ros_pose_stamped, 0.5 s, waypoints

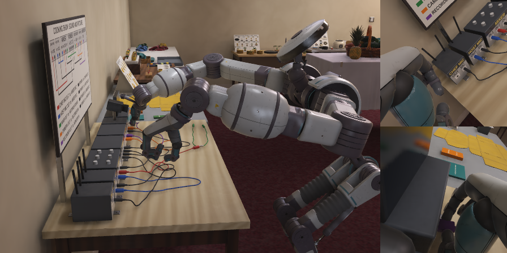R 929 -494 30, 26 -7 -96, -11 -99 4, 3, tips 19 41 133, 29 73 136, 9 56 79. L 782 557 233, 0 0 -100, -93 37 0, 6, tips 24 -39 133, 26 -77 135, 9 -55 92. Base. Camera 793 1691 702, -8 -95 -30, -100 9 0
right_pose: {position: {x: 0.9288, y: -0.4943, z: 0.0300}, orientation: {x: 0.989, y: -0.054, z: 0.134, w: 0.026}}
right_gripper: {position: 0.0033}
right_thumb: {thumb_x: 0.0190, thumb_y: 0.0409, thumb_z: 0.1325}
right_index: {index_x: 0.0286, index_y: 0.0734, index_z: 0.1359}
right_middle: {middle_x: 0.0091, middle_y: 0.0557, middle_z: 0.0785}
left_pose: {position: {x: 0.7821, y: 0.5572, z: 0.2328}, orientation: {x: -0.560, y: 0.829, z: -0.002, w: 0.001}}
left_gripper: {position: 0.0062}
left_thumb: {thumb_x: 0.0242, thumb_y: -0.0393, thumb_z: 0.1333}
left_index: {index_x: 0.0263, index_y: -0.0771, index_z: 0.1353}
left_middle: {middle_x: 0.0089, middle_y: -0.0547, middle_z: 0.0925}
base: {forward: 0.0000, left: 0.0000, turn_left: 0.000}

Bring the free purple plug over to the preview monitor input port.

right_pose: {position: {x: 0.9347, y: -0.4930, z: 0.0292}, orientation: {x: 0.989, y: -0.054, z: 0.131, w: 0.030}}
right_gripper: {position: 0.0000}
right_thumb: {thumb_x: 0.0257, thumb_y: 0.0608, thumb_z: 0.1227}
right_index: {index_x: 0.0307, index_y: 0.0534, index_z: 0.1237}
right_middle: {middle_x: 0.0091, middle_y: 0.0557, middle_z: 0.0786}
left_pose: {position: {x: 0.7840, y: 0.5574, z: 0.2312}, orientation: {x: -0.560, y: 0.829, z: -0.002, w: 0.000}}
left_gripper: {position: 0.0064}
left_thumb: {thumb_x: 0.0245, thumb_y: -0.0386, thumb_z: 0.1332}
left_index: {index_x: 0.0265, index_y: -0.0776, index_z: 0.1350}
left_middle: {middle_x: 0.0089, middle_y: -0.0548, middle_z: 0.0926}
base: {forward: 0.0002, left: -0.0001, turn_left: 0.001}
